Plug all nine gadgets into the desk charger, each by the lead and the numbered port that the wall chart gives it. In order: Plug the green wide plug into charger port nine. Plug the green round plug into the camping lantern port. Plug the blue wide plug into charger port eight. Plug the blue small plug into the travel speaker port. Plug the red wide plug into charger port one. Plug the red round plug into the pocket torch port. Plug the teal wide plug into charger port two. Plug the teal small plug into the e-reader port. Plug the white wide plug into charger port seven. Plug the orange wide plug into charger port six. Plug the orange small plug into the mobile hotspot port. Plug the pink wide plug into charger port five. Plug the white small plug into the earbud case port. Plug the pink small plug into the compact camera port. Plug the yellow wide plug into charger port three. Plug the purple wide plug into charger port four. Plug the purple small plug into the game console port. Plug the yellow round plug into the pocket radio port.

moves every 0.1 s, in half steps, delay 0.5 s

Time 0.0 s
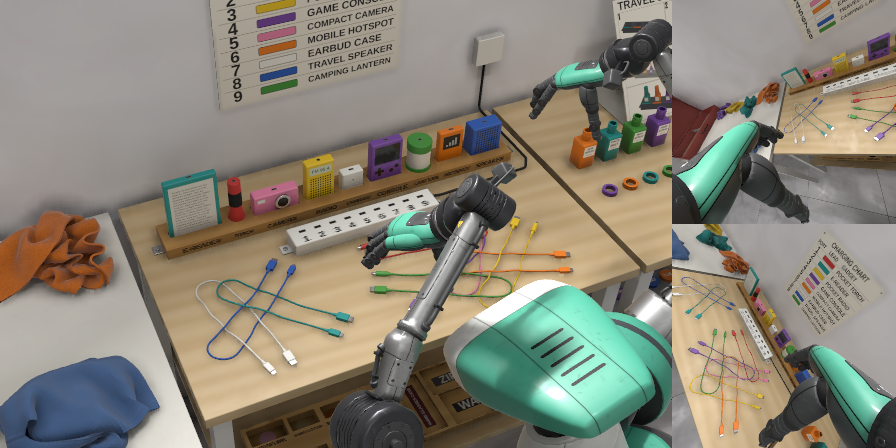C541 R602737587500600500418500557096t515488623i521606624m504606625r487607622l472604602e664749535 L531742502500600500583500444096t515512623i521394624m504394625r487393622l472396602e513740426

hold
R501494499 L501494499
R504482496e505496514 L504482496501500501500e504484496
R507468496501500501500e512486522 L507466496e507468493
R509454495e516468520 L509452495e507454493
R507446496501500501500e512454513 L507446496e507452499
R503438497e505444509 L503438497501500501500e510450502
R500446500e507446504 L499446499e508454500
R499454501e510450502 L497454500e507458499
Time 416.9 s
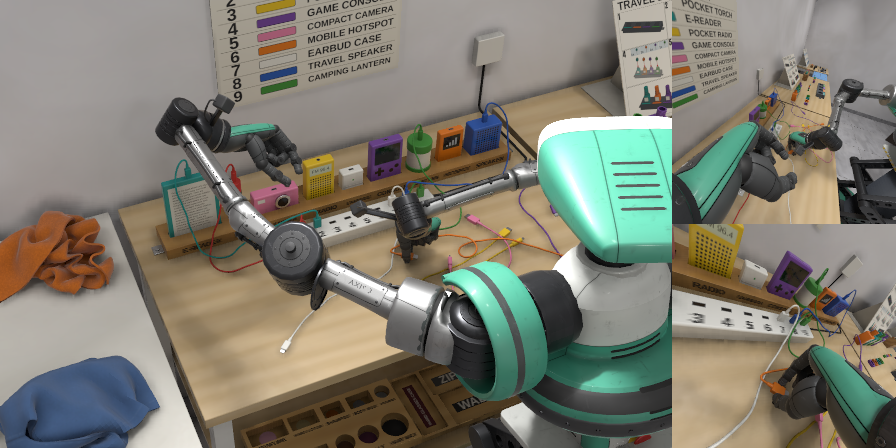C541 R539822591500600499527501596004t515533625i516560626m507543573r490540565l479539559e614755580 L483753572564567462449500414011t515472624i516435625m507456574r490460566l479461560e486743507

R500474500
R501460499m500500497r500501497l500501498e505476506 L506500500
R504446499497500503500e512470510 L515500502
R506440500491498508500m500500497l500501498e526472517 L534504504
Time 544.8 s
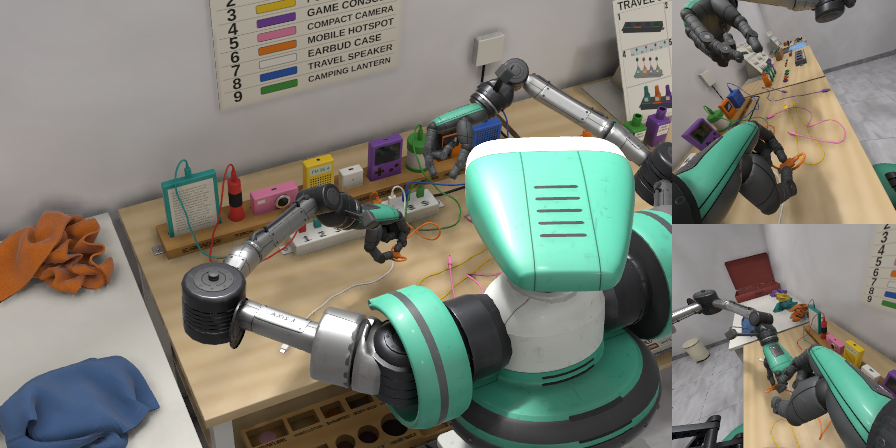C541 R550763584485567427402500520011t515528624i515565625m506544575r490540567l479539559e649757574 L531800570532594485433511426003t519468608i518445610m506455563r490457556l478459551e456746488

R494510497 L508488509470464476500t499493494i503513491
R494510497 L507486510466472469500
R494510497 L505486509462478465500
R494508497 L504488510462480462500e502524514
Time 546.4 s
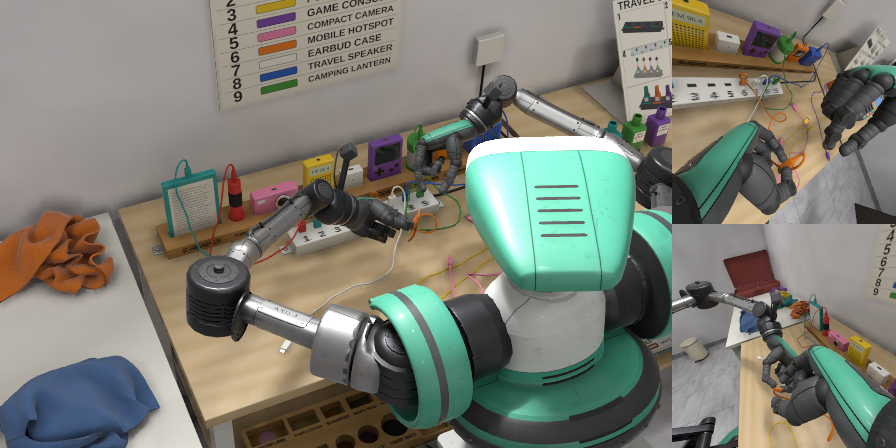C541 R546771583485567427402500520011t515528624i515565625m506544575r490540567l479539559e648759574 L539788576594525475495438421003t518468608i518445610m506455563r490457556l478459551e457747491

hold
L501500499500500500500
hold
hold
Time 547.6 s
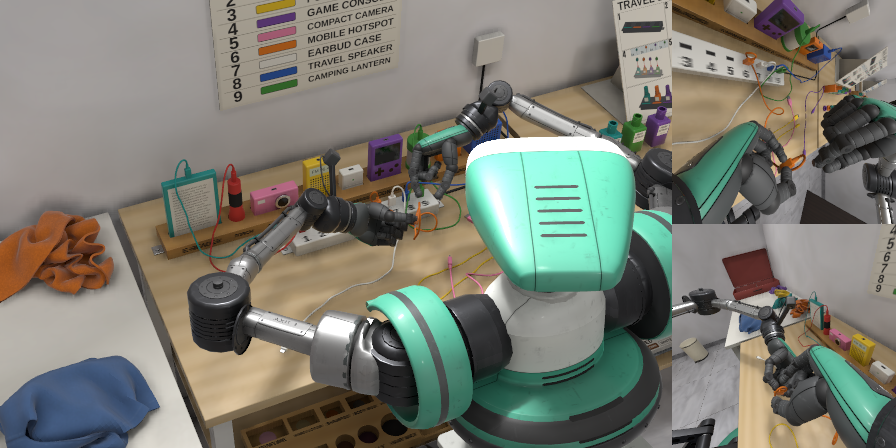C541 R544773581485567427402501520011t515528624i515565625m506544575r490540567l479539559e647760574 L541786577598500481487426434003t518468608i518445610m506455563r490457556l478459551e458755491

R499524499500502500500
R500520494
R500514494
R500508494
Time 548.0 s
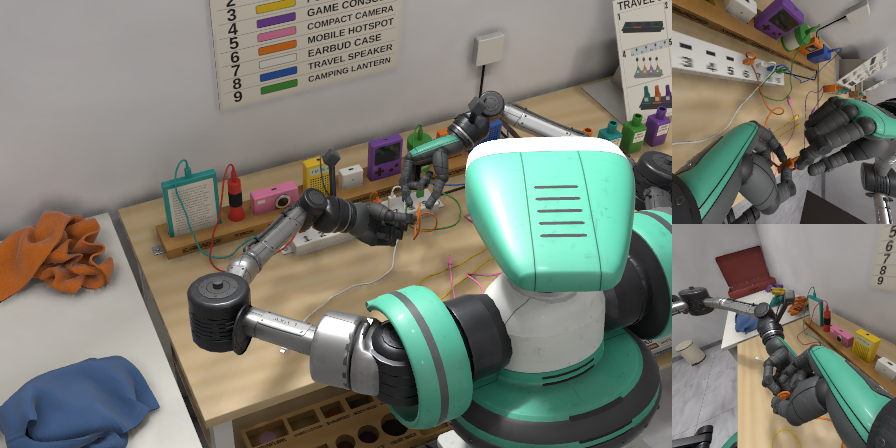C541 R540777579484566426403503523011t515528624i515565625m506544575r490540567l479539559e645761574 L541786577598500481487426434003t518468608i518445610m506455563r490457556l478459551e458755491

hold
hold
hold
hold
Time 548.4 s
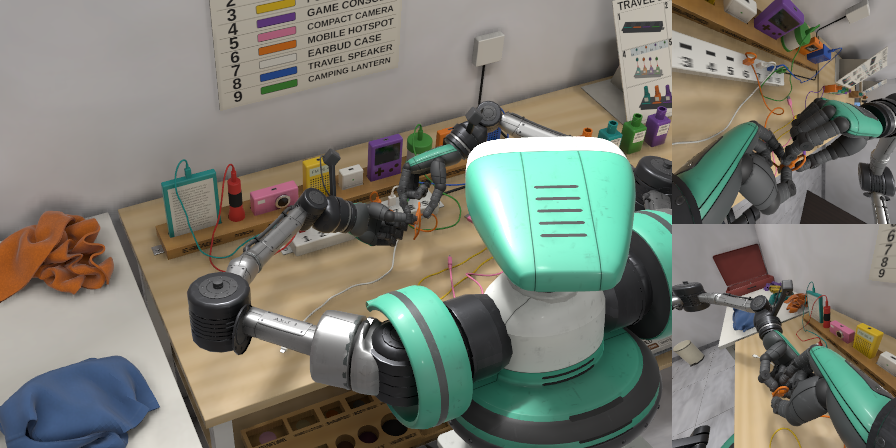C541 R539782579484565426403503524011t515528624i515565625m506544575r490540567l479539559e645764574 L541786577598500481487426434003t518468608i518445610m506455563r490457556l478459551e458754491

hold
R503500500496508498500t500504500i500496500
R506502500492514497500
R506502500494512497500t500504500i500496500
Rt500504500i500496500
Ri500496500
Rt500503500i501496500
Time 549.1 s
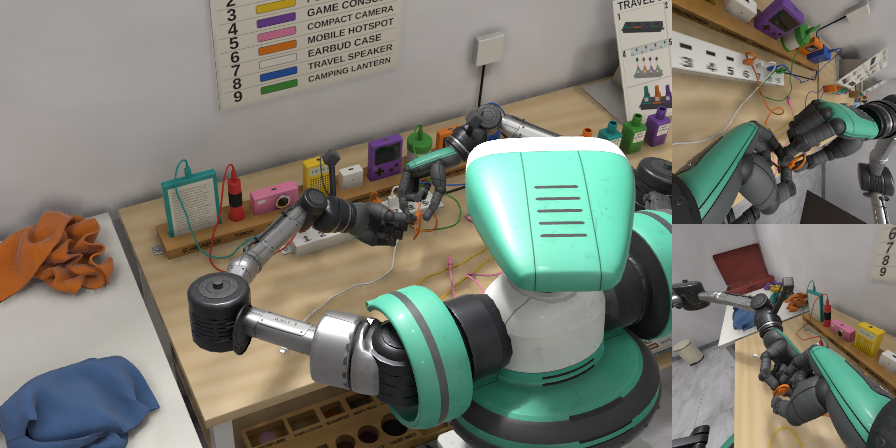C541 R539783578484565426403503524011t515528624i515565625m506544575r490540567l479539559e646764573 L541786577598500481487426434003t518468608i518445610m506455563r490457556l478459551e458755491

Rt500503500i501495500
Rt500504500i501495500
Rt500504500
Rt500504499i500495498m500500499r500500499
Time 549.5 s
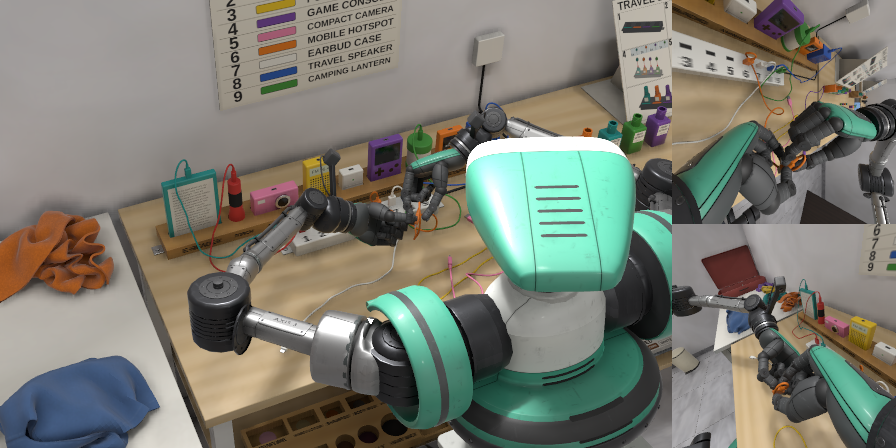C541 R540783579479563425405506531004t515533624i516560625m506544575r490540567l479539559e648764573 L541786577598500481487426434003t518468608i518445610m506455563r490457556l478459551e458755491

Rt500509497i501489496m500500497r500500497l500500498
Rt501511496i502487495
Ri502487496m500500497r500500497l501500497 Lt499495496i503511493
Rm500500497r500500497 Lt500498499i501504498
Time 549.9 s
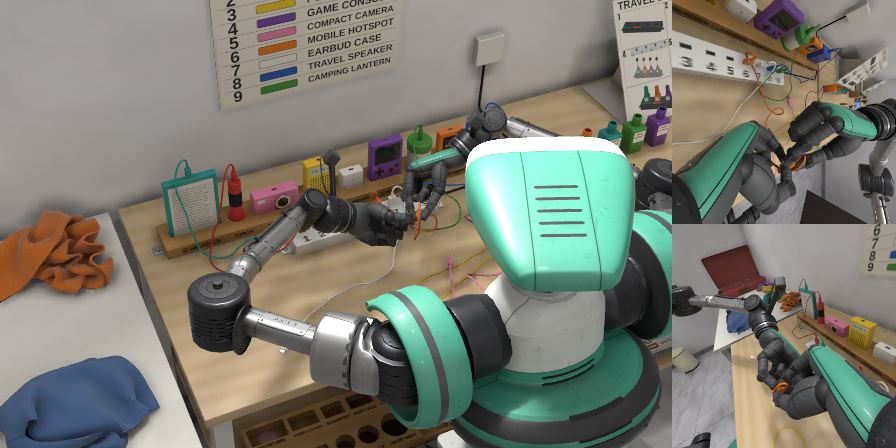C541 R540783579480563425405506531000t515536624i516557626m506544575r490540567l479539559e648764573 L541786577598500481487426434003t518468608i518445610m506455563r490457556l478459551e458755491

Rm500500497r500500497l501501498 Lt500501500i500499500
Rm500500497r500500497l500500498 Lt500502500i500499500
Lt501503500i500498500
Rm500500497r500500497l500500498 Li500498500
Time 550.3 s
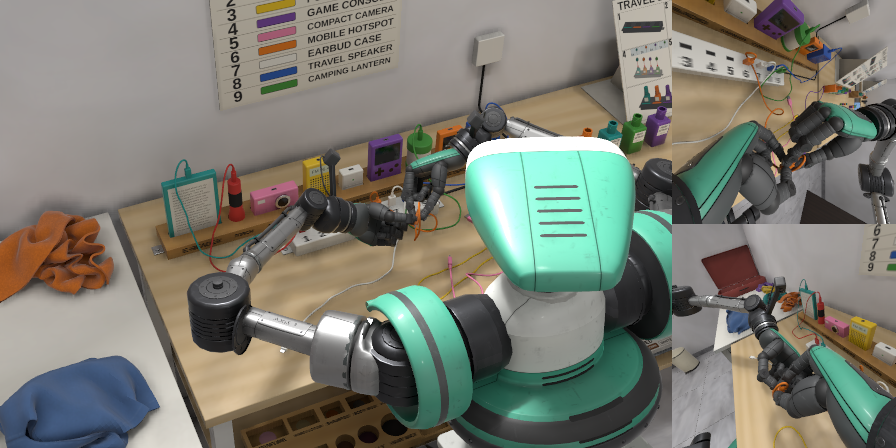C541 R540783579480563425405506531000t515537624i516556626m506544572r490540564l478540558e648764573 L541786577598500481487426434003t518468608i518445610m506455563r490457556l478459551e458755491

Lt500505499i499493499m500501502r500501501l500501501
Rm500500497r500501498l500501498 Lt499505500i499491498m500501505r500501502l501502503
Lt499502499m500500506r500502506l501502505
Rm500501498r499501499l500501498 Lt500498499m500500506r500501504
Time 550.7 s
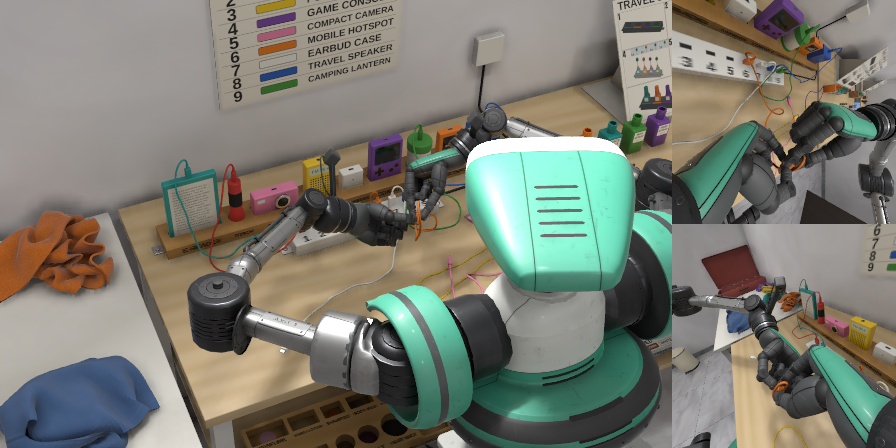C541 R540783579480563425405506531000t515537624i516555626m506544569r490540561l479540555e648764573 L541786577598500481487426434004t517469608i518444611m506455563r490457556l478459551e458755491

Lt500497499i500500499m500500506r500503504
Lm500501505r500502503l500500502
Rm500500499r500501499 Lr500501503
Lt500499500l500500502
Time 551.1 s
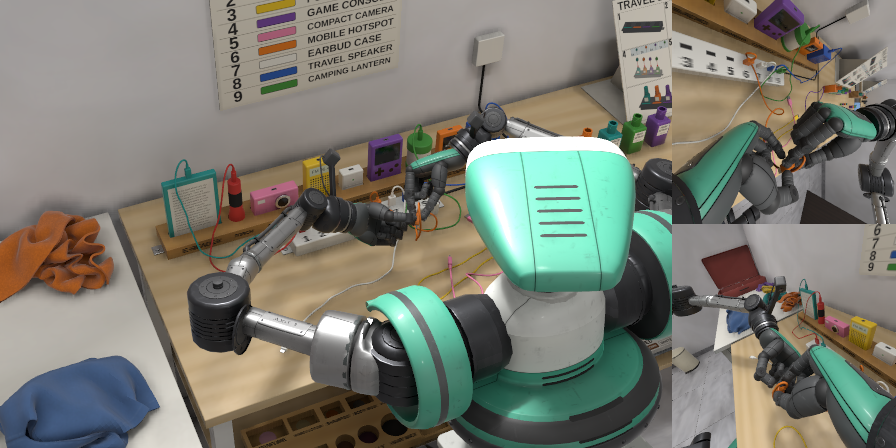C541 R540783578480563425405506531000t515537624i516555626m506544565r491540558l479540553e648764573 L541786577598500481487426434012t518474607i518437609m506456565r490458557l478460552e458754491

L499500499r500500502e500508497
Rr500502499 L497502497r500499502l500500502e499512496
Re501494501 L493504496e499514493
L488508492e498514489
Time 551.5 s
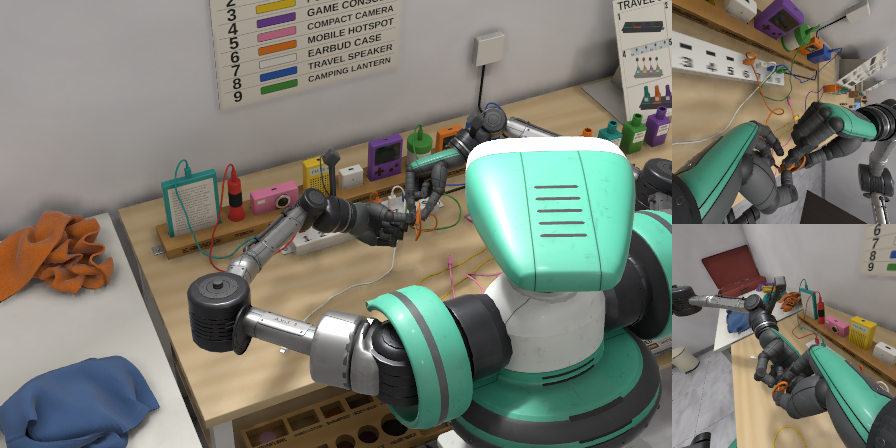C541 R540783579480563425405506531000t515537624i516555626m506545564r490541557l478541551e648764573 L541786577598500481487426434012t517472606i517435608m507456573r490461562l479461556e458754491

R501498501500502500500 L479510489e495514483
R505498512503504497500 L464516487
R512496527507508493500 L451516491
R522490553515514489500 L442512499504504502500
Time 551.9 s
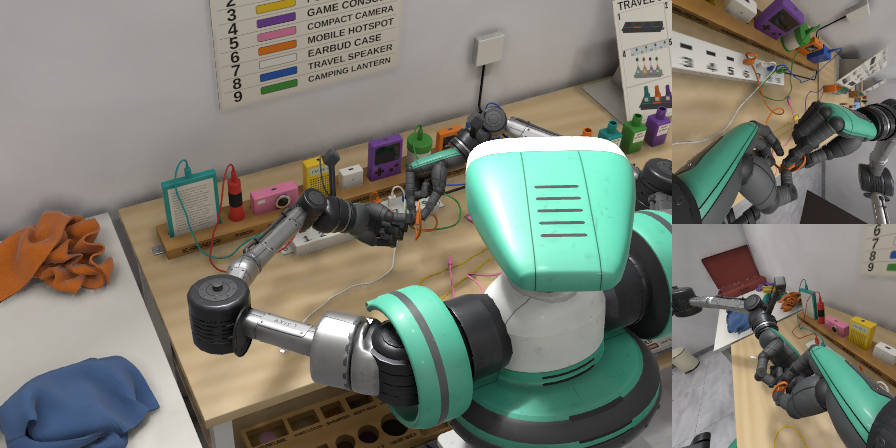C541 R540783579480563425405506531000t515537624i516555626m506545563r490542556l478541551e648764573 L541786577598500481487426434010t517471606i517435608m507457574r490461565l478461559e457756491

R533490573520522484500 L446508504508506503500
R542486595525528480500 L461500509517512506500
R544486606529532476500 L478496512524516508500
R548486614532534476500e507456502 L499490517529522511500
